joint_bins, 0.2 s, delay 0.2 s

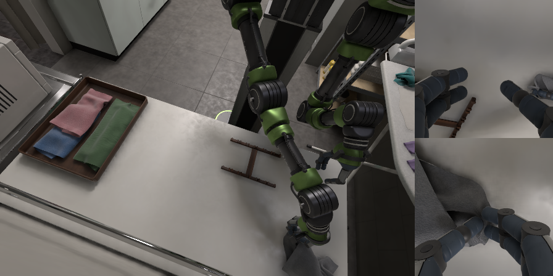R joints -35 59 33 9 -53 165, 690 230 881, 0 0 -100, -68 -73 0, 0, tips 0 -10 146, 12 6 148, -12 7 147. L joints 4 7 142 -10 -99 -167, 485 265 986, 19 -2 -98, 91 37 17, 37, tips 0 28 145, 12 -26 146, -12 -26 146. Torso joints 546. Base. Camera 861 -110 1628, -48 -8 -87, -32 94 9

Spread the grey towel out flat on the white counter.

129 121 147 128 119 129 0 128 128 128 128 128 128 128 128 128 128 128 128 128 128 128 74 128 128 128 128 128 128 128 128 128 128 128 128 128
